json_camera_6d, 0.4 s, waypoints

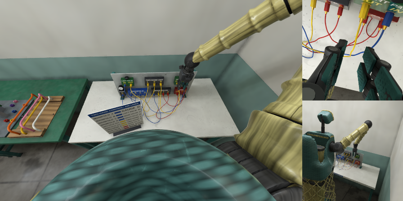R 231 -109 767, -1 51 86, 100 -2 2, 30. Base. Head -10 55. Camera 865, 0 -57 -82
{"arm": {"position": [0.231, -0.109, 0.767], "rotation": [-0.033, -0.859, 0.510, 0.999, -0.024, 0.025], "gripper": 0.030}, "base": [0.000, 0.000, 0.000], "head": [-0.169, 0.962]}

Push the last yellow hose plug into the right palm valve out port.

{"arm": {"position": [0.233, -0.074, 0.711], "rotation": [-0.035, -0.857, 0.514, 0.999, -0.024, 0.028], "gripper": 0.080}, "base": [0.000, 0.000, 0.000], "head": [-0.169, 0.962]}
